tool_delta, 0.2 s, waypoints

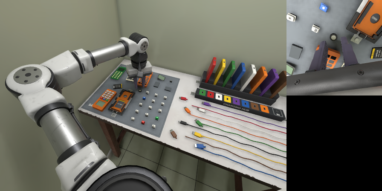R -19 467 503, 0 100 0, -95 0 -31, 27. Base. Camera 514, 0 74 68, 100 0 0

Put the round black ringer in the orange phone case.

R498498520500500500500 B500500500
